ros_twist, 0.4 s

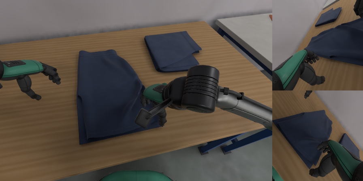R 342 -55 71, -10 -7 -99, 86 50 -12, 74, tips 15 3 124, 21 91 125, 4 92 125, -13 92 122, -28 93 108. L 415 300 103, 2 1 -100, -88 47 -1, 60, tips 14 -9 125, 21 -84 126, 4 -84 125, -12 -85 121, -28 -87 109. Base. Head 0 44. Camera 152 0 449, 59 0 -81, 0 -100 0

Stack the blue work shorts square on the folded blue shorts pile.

right_twist: {linear: {x: 0.098, y: 0.030, z: 0.026}, angular: {x: 0.05, y: -0.09, z: -0.10}}
right_gripper: {position: 0.075}
right_thumb: {thumb_x: 0.000, thumb_y: -0.002, thumb_z: 0.000}
right_index: {index_x: 0.000, index_y: 0.003, index_z: 0.000}
right_middle: {middle_x: 0.000, middle_y: 0.000, middle_z: 0.000}
right_ring: {ring_x: 0.000, ring_y: 0.002, ring_z: 0.000}
right_little: {little_x: 0.000, little_y: 0.002, little_z: 0.000}
left_twist: {linear: {x: 0.046, y: -0.087, z: -0.026}, angular: {x: -0.02, y: -0.02, z: 0.61}}
left_gripper: {position: 0.067}
left_thumb: {thumb_x: 0.001, thumb_y: 0.007, thumb_z: 0.000}
left_index: {index_x: 0.000, index_y: -0.008, index_z: 0.000}
left_middle: {middle_x: 0.000, middle_y: -0.007, middle_z: 0.000}
left_ring: {ring_x: 0.000, ring_y: -0.007, ring_z: 0.000}
left_little: {little_x: -0.001, little_y: -0.008, little_z: -0.002}
cmd_vel: {linear: {x: 0.000, y: 0.000}, angular: {z: 0.000}}
head: {pan: 0.00, tilt: 0.00}
